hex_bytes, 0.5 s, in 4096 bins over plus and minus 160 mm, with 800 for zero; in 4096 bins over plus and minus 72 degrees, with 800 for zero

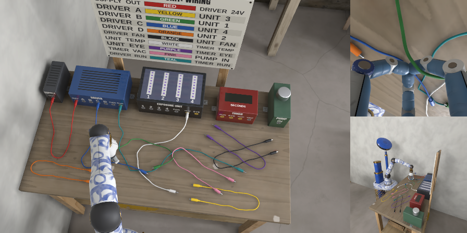R -268 1436 472, 0 100 0, 97 0 22, 0, tips 0 -7 132, 7 4 133, -7 3 133. Base. Camera 1478, 0 91 42, 100 0 0

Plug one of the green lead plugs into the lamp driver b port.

84B7F29B0800800800F7080073983C8BF86F84A74487683F800800800
